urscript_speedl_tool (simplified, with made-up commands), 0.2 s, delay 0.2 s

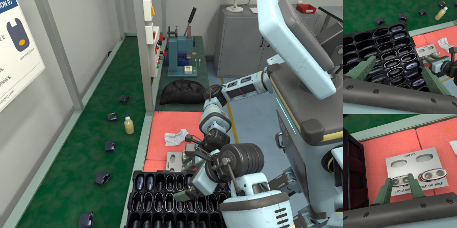R 48 789 600, -57 82 3, 5 0 100, 38. L 41 546 365, -48 82 31, 54 -1 84, 110. Base. Camera 864, -1 64 77, 100 2 0

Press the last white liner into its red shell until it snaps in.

right: speedl(in_tool([0.067, 0.043, -0.162, 0.00, 0.00, 0.00]), a=5)
right: rq_move(81)
left: speedl(in_tool([0.000, 0.000, 0.000, 0.00, 0.00, 0.00]), a=5)
left: rq_move(0)
set_base([0.000, 0.000, 0.00])
